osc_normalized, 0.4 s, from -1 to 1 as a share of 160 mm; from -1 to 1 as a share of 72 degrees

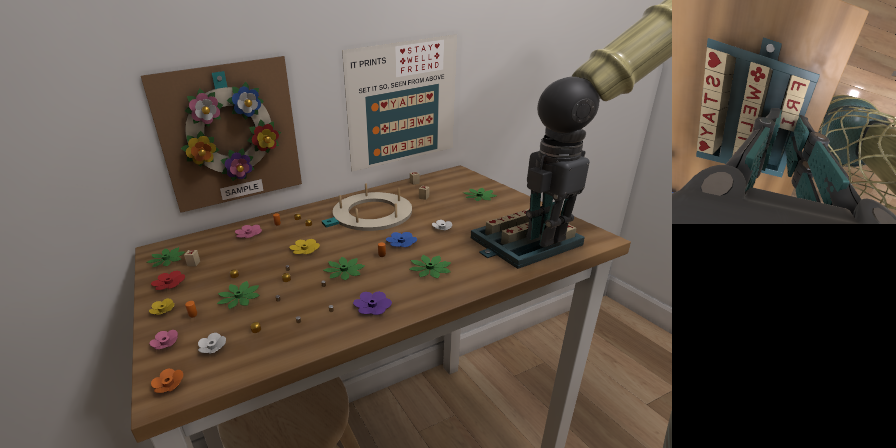R 515 -277 825, 0 0 -100, -99 16 0, 19. Base. Camera 123 391 1235, 77 -44 -46, -53 -84 -9

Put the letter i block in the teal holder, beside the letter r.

[0.001, 0.000, -0.016, -0.001, 0.002, 0.000, 0.80, 0.000, 0.000, 0.000]
